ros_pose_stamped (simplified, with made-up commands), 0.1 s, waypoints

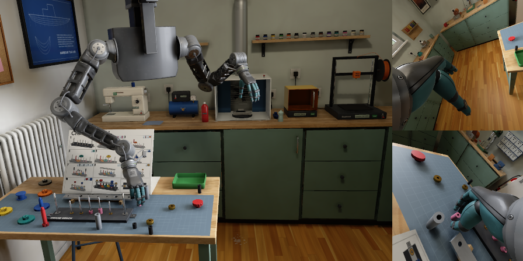R 492 -224 26, 0 -1 -100, 100 -1 0, 30, tips 15 24 124, 23 70 126, 6 69 126, -10 40 66. L 303 439 353, 0 0 -100, -100 0 0, 96, tips 15 12 123, 21 -106 124, 4 -106 125, -13 -107 122. Base. Camera 1680 -485 660, -88 40 -28, 42 90 -5
right_pose: {position: {x: 0.4919, y: -0.2238, z: 0.0261}, orientation: {x: 0.711, y: 0.703, z: -0.005, w: 0.003}}
right_gripper: {position: 0.0304}
right_thumb: {thumb_x: 0.0147, thumb_y: 0.0242, thumb_z: 0.1244}
right_index: {index_x: 0.0233, index_y: 0.0697, index_z: 0.1258}
right_middle: {middle_x: 0.0063, middle_y: 0.0693, middle_z: 0.1257}
right_ring: {ring_x: -0.0101, ring_y: 0.0402, ring_z: 0.0661}
left_pose: {position: {x: 0.3029, y: 0.4387, z: 0.3531}, orientation: {x: 0.707, y: -0.707, z: 0.000, w: 0.000}}
left_gripper: {position: 0.0960}
left_thumb: {thumb_x: 0.0150, thumb_y: 0.0120, thumb_z: 0.1231}
left_index: {index_x: 0.0211, index_y: -0.1057, index_z: 0.1242}
left_middle: {middle_x: 0.0040, middle_y: -0.1062, middle_z: 0.1253}
left_ring: {ring_x: -0.0126, ring_y: -0.1069, ring_z: 0.1215}
base: {forward: 0.0000, left: 0.0000, turn_left: 0.000}

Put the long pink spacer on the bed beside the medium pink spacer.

right_pose: {position: {x: 0.4918, y: -0.2237, z: 0.0260}, orientation: {x: 0.711, y: 0.703, z: -0.005, w: 0.003}}
right_gripper: {position: 0.0306}
right_thumb: {thumb_x: 0.0148, thumb_y: 0.0242, thumb_z: 0.1244}
right_index: {index_x: 0.0243, index_y: 0.0699, index_z: 0.1258}
right_middle: {middle_x: 0.0063, middle_y: 0.0694, middle_z: 0.1257}
right_ring: {ring_x: -0.0101, ring_y: 0.0402, ring_z: 0.0662}
left_pose: {position: {x: 0.3028, y: 0.4389, z: 0.3531}, orientation: {x: 0.707, y: -0.707, z: 0.000, w: 0.000}}
base: {forward: 0.0002, left: 0.0005, turn_left: 0.000}
